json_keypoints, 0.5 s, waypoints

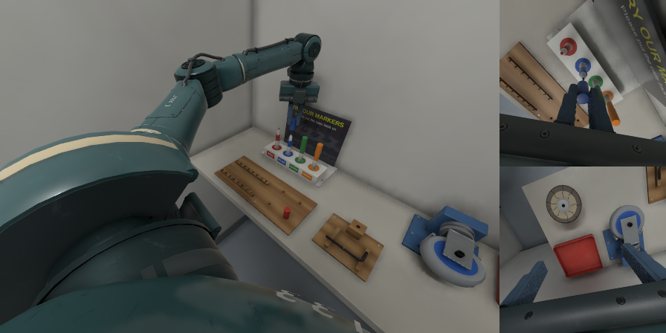R 508 -204 266, 0 0 -100, 0 100 0, 110. L 553 420 173, 0 -1 -100, 71 -70 0, 17. Base. Head 51 41. Camera 82 66 473, 47 59 -66, 78 -62 0
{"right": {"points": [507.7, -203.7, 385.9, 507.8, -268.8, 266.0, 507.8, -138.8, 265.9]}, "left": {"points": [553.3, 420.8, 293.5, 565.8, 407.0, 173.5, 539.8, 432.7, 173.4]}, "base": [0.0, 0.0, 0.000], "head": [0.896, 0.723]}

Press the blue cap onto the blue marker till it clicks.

{"right": {"points": [508.1, -203.8, 385.7, 508.0, -268.9, 265.7, 508.0, -138.9, 265.7]}, "left": {"points": [555.3, 420.0, 269.5, 561.1, 412.8, 149.5, 546.9, 426.9, 149.6]}, "base": [-0.1, 0.1, 0.000]}
